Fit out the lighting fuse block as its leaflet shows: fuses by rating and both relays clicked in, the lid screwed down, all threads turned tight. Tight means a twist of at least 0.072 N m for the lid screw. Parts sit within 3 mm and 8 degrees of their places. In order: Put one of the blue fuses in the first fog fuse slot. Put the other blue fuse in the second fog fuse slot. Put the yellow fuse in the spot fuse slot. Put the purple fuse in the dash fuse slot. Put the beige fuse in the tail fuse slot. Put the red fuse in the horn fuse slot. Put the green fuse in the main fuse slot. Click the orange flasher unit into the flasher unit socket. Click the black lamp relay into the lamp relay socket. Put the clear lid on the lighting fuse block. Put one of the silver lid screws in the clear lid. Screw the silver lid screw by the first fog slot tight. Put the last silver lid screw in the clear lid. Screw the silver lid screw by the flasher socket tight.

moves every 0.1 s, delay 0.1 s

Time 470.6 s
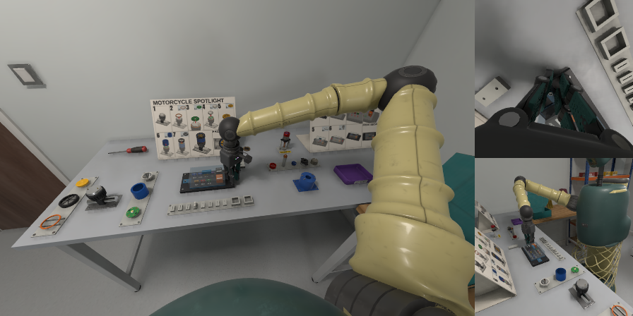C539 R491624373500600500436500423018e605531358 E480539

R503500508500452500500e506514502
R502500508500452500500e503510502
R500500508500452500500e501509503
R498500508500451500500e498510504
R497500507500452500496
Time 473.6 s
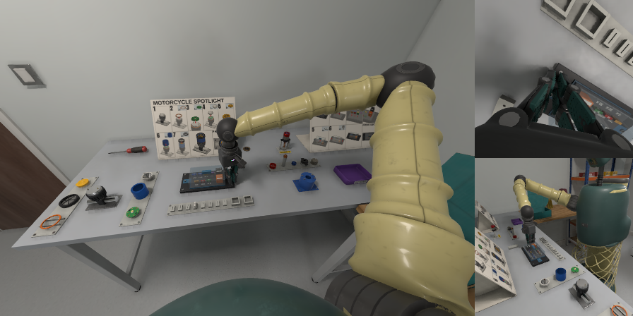C539 R489624371500600500407500463008e602529359 E480539

hold
R500500500500501500514
R500500500500498500507
R503500502500481500500
R505500503500462500504
R505500505500453500500
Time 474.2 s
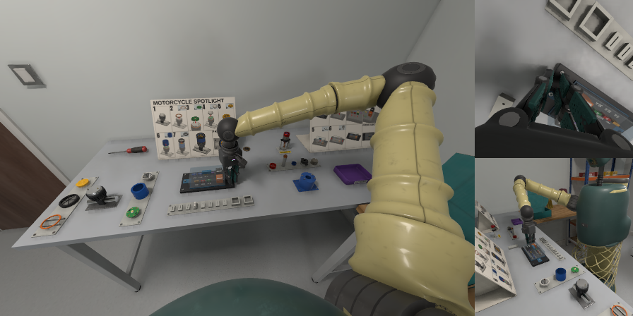C539 R490624372500600500412500452015e603530358 E480539

R505500506500452500500e508513501
R504500507500451500500e509513501
R502500508500451500500e505511502
R500500508500451500500
R499501508500451500500
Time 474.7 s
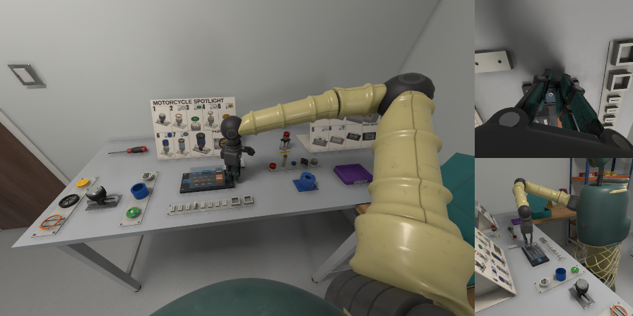C539 R492624375500600500484500401019e607536359 E480539

R498500507500452500500
R496500507500452500496
R494500506500451500500e497509505
R494500505500450500500e496509505
R493500504500449500500e495507505
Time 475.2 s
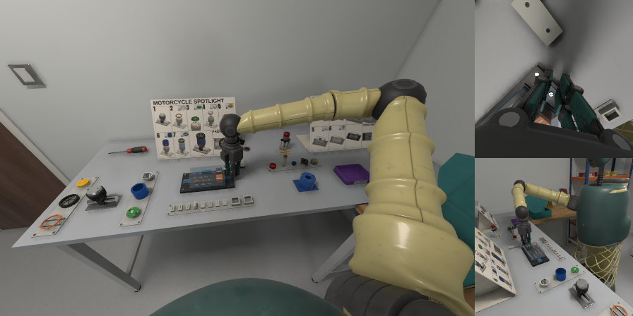C539 R491624379500600500570500429015e606540361 E480539

R492500503500451500500e494506505
R494500502500466500500
R497500501500487500485
R501500498500513500500
R505500497501537500500
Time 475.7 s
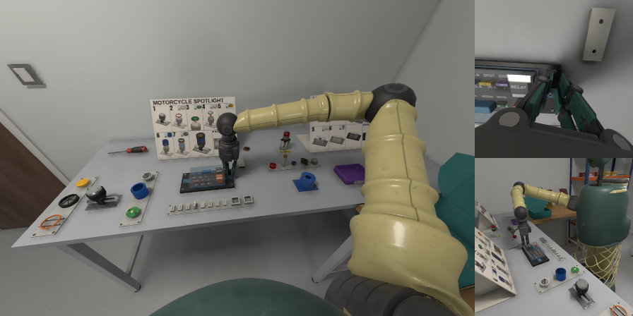C539 R488624381500600500599500490015e604542363 E480539

R507500496501549500500
R507500495500551500500e505497496
R506500494499550500500
R505500493500549500500
R504500493500549500500
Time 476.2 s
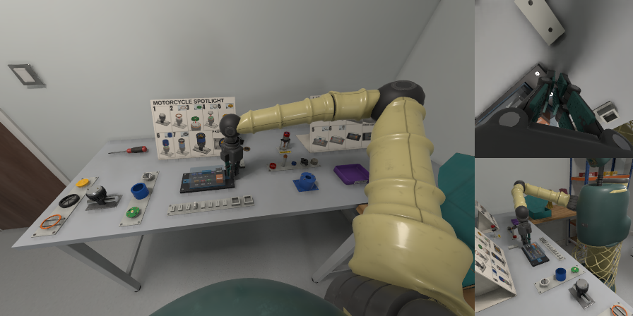C539 R491624379500600500558500419008e607539360 E480539

R502500492500548499500
R500500492500548499500e498494499
R499500492500549500500e498492498
R498500492499548500500e497490498
R496499493499548500500e495490499
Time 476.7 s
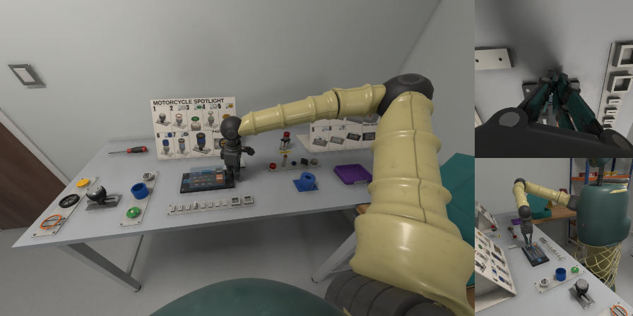C539 R492624374500600501469501405008e607535359 E480539

R495499493499549500500e492490500
R494499494500548500500e491489500
R495499496500536500500
R498499498500517500514
R501499500500493500507
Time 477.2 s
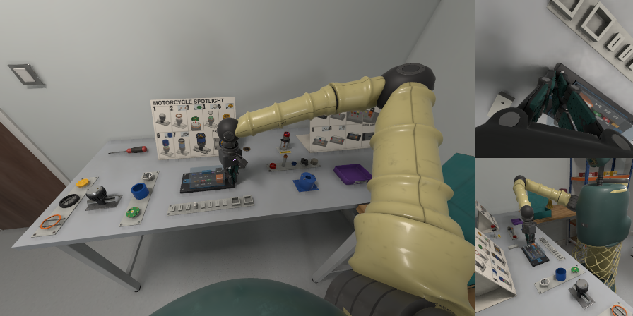C539 R489624372500600500408500460008e603529359 E480539

R505499502500468500500
R506499504500454500511
R506499506500451500500e509512500
R505500507500452500500e508514501
R503501507500452500500e504512502
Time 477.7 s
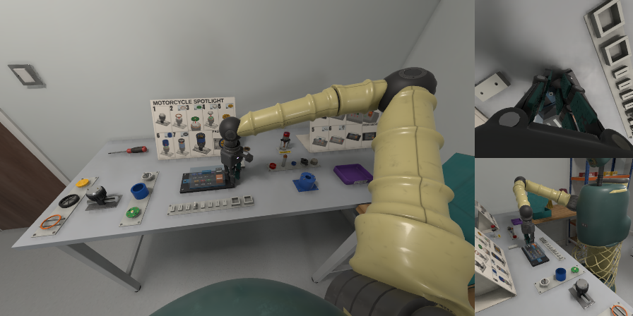C539 R491624373500600500443500418019e606533358 E480539

R501500508500451499500e502509503
R499500508500452500500
R498500508500452500500
R497500507500452500496
R495500506500451500500
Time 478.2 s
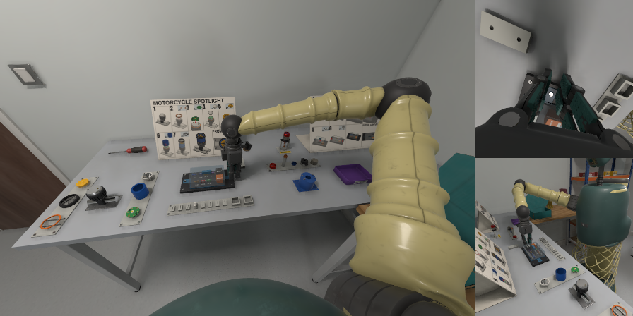C539 R492624378500600500532500405019e607538359 E480539

R494500506500450500500e496509505
R493500505500449500500e495510506
R492500503500450500500
R493500502500459500500
R496500501500478500500
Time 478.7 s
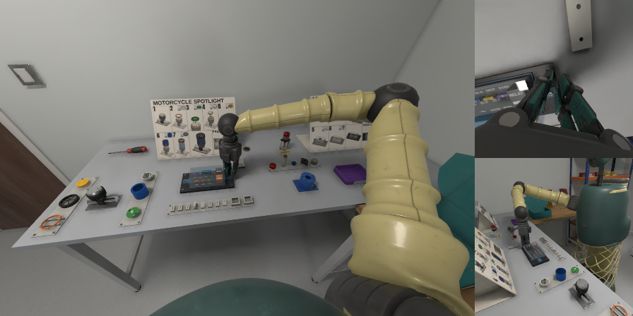C539 R489624381500600500596500472015e605542362 E480539

R500500499500502500486
R504500497501529500500
R506500497501546500500
R507500496500550500500e506496495
R506500494500550500500e506498496
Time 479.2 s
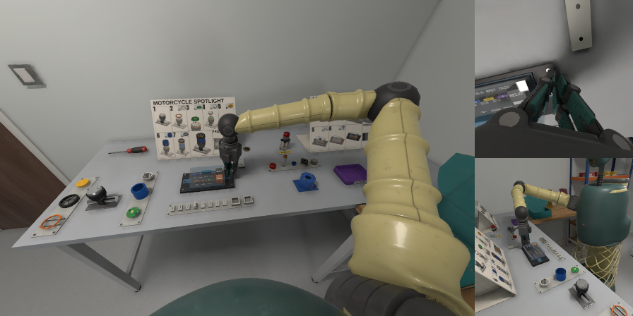C539 R489624380500600501588500453008e605540362 E480539

R505500493500550500500
R504500492499550500500
R502500492499549499500
R500499492499548499500
R499500492500547500500
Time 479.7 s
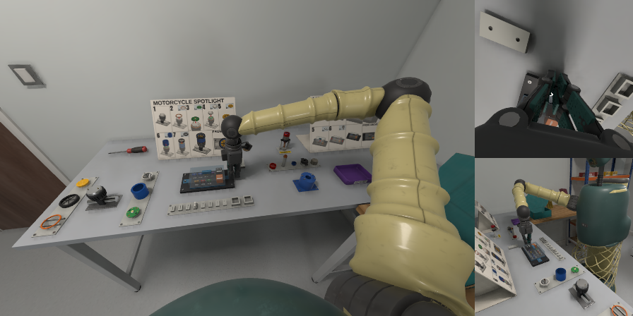C539 R492624377500600500513500401007e607537359 E480539

R498500492500548500500e497494499
R496499492499549500500
R495499493499548500500
R494499494500548500500
R494499496500542500500
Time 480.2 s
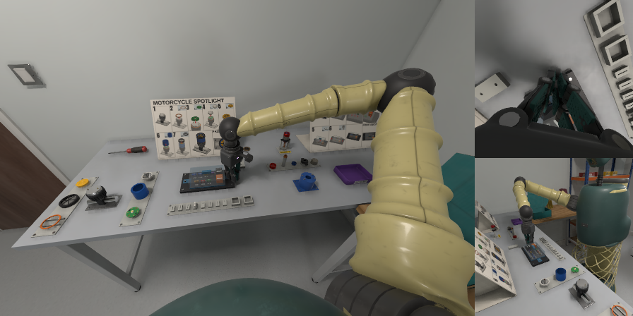C539 R491624372500600500429500430007e605532358 E480539

R496499498500524500500
Re500502501
R500499500500501500500
hold
hold
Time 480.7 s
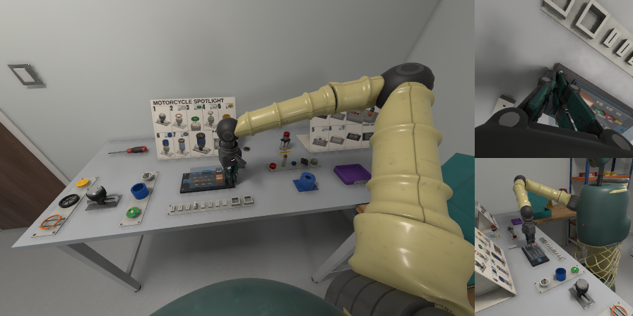C539 R489624371500600499407500463007e602529359 E480539

R500499500500501500514
R500499500500498500507
R503500502501481500500
R505501503500462500504
R506500504500453500500
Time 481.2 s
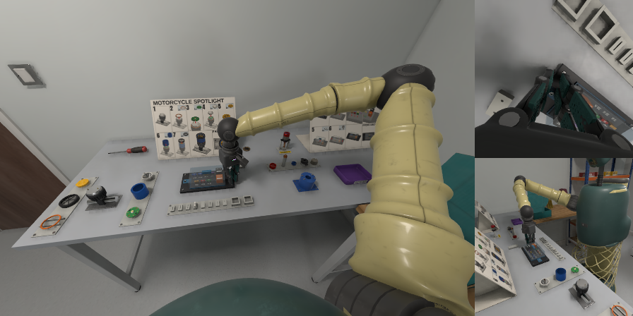C539 R490624372500600500417500445015e603530359 E480539

R505500506500452500500
R503500507500452500500e507514502
R502500508500452500500
R501500508500452500500
R499500508500451500500
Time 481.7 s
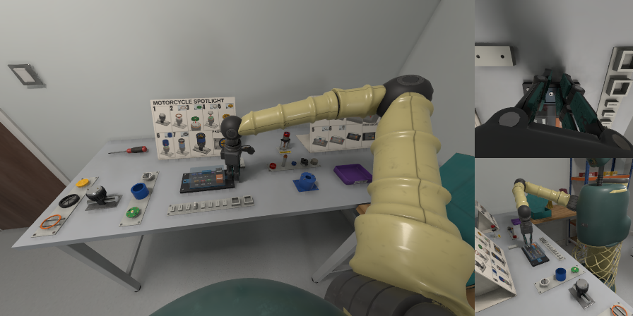C539 R492624376500600500493500400019e607536359 E480539

R497500507500451500500
R496500507500452500496
R495500507500451500500e497509505
R494500506500450500500e496509505
R493501504500449500500e495507505
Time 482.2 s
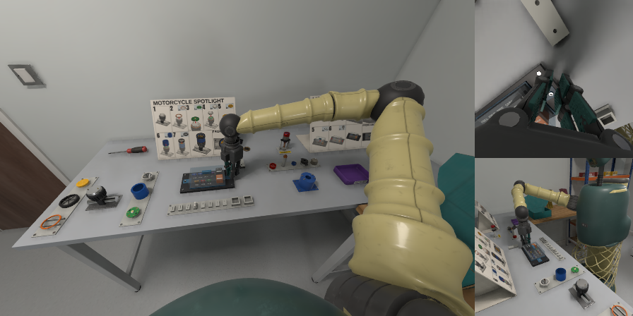C539 R490624380500600500577500436015e606540361 E480539

R492500502500451500500e494506505
R494500501500466500500e496505504
R498501501500487500485
R502500498501514500500
R505500497501538500500
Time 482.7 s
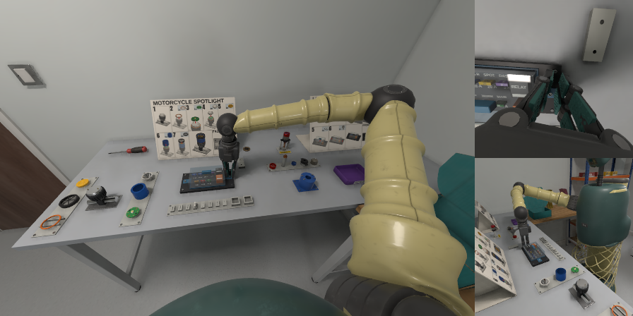C539 R488624381500600500599500487009e604543363 E480539

R507500496500549500500
R507500494499551500500
R505500493500551500500e503496496
R504500492500550499500
R502500492499549500500
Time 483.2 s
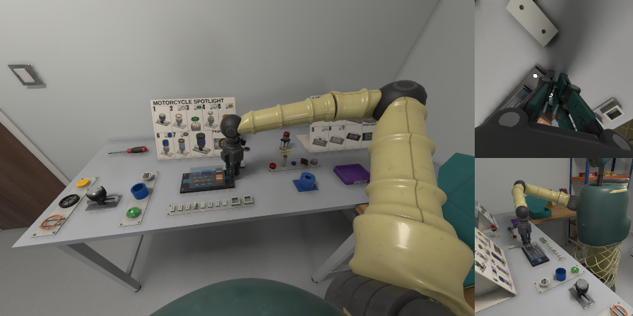C539 R491624379500600501550501414008e607540360 E480539

R501500492499549500500
R499500492500549500500
R497500492500549500500e497492499
R496500492500549500500e496493500
R495500493500549500500
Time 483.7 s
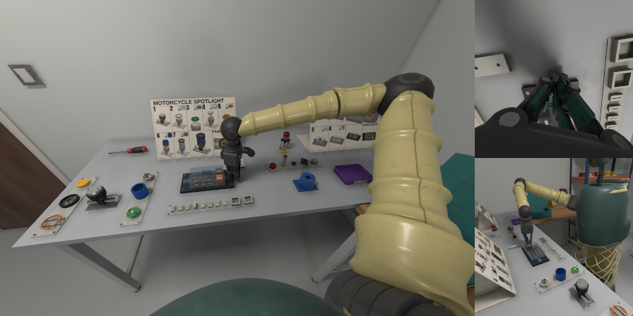C539 R492625374500600500461501408008e607535359 E480539

R493500495500549500500
R492500496500548500500
R494500498500536500500
R497499500500518501515
R500499502500493501507
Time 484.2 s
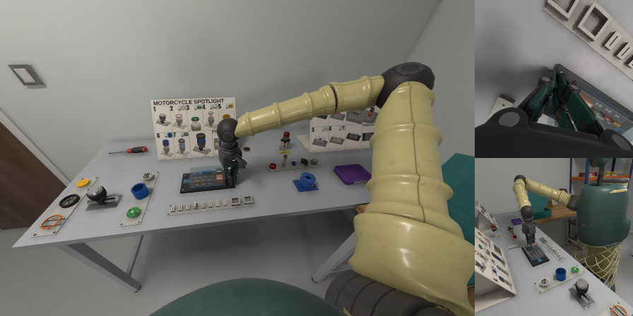C539 R489625371501600500408500462008e603529359 E480539

R504500504500469500500e508509500
R505501504500455500500e509514501
R505500505500452500504e509513501
R504500506500451500500
R503500507500452500500
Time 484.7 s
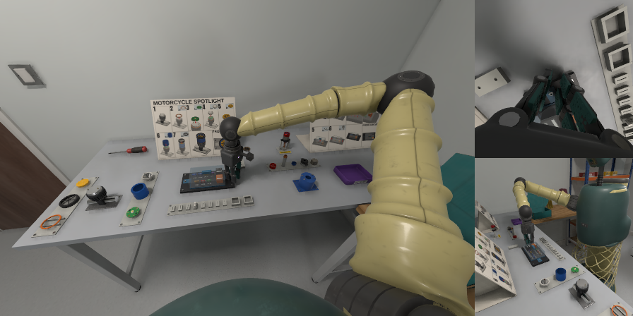C539 R491624374500600500451500413019e606534359 E480539

R501500508500451500500
R500501509500451500500
R498501508500452500500e501510503
R497500507500451500496e499511504
R495501506500451500500
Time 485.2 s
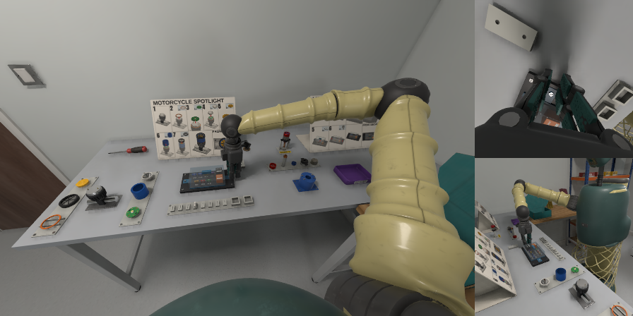C539 R492624378500600500541500409019e607538360 E480539

R493500506500450500500
R492500504500449500500
R492501503500449500500
R493501502500459500500
R496501501500478500500e498506503
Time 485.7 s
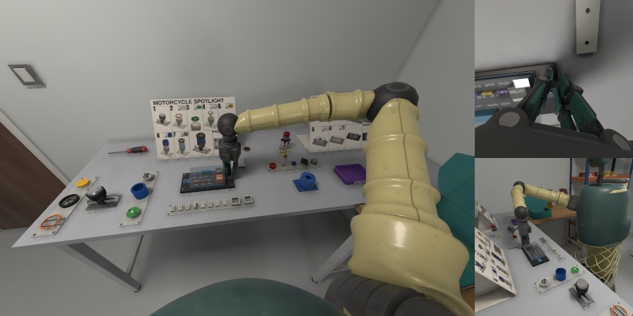C539 R488624381500600500598500479014e605541362 E480539

R500501499500502500486
R504501498501529500500
R507501497501546500500
R507500495500551500500
R506501494500551499500e505494496
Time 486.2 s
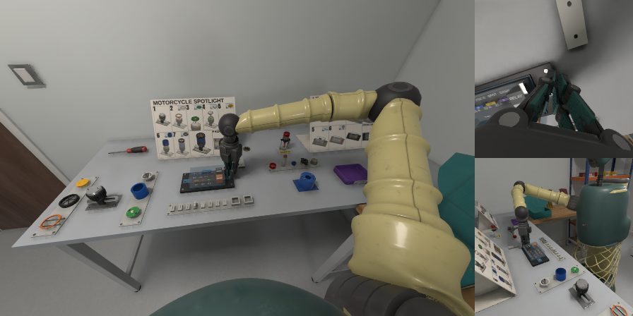C539 R490624380500600500583501445008e606541362 E480539

R505501493500550499500e503496497
R503501492500549500500
R502501492500548500500
R500501492499549500500
R499501492499550500500
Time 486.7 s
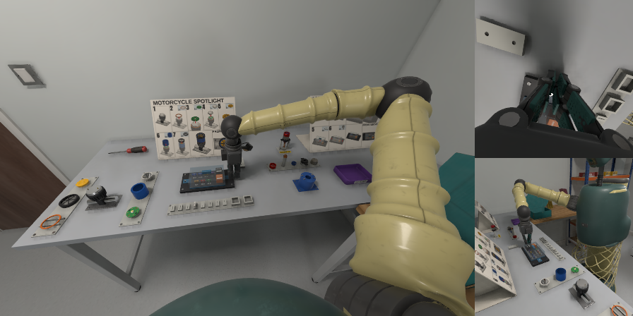C539 R492624376500600501505501400008e607537359 E480539

R497501492500549500500e495494500
R496501493500549500500
R494501494499549500500
R493500495500548500500
R493501496500543500500
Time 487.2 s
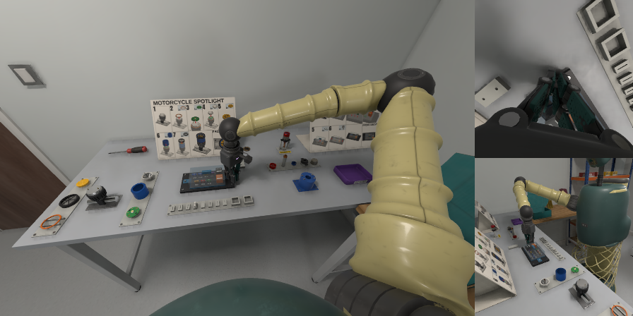C539 R490624372500600500423500436008e605532359 E480539

R496501498500524500500
R499500500500507500500
hold
hold
R500500500500501500515
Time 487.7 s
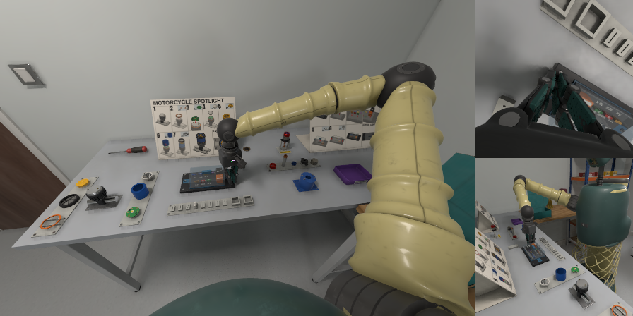C539 R489624371500600500407500463008e603529359 E480539

R500499500500498500507
R502500502500480500500e504508501
R504500503500461500500
R506500505500454500504
R505500506500452500500
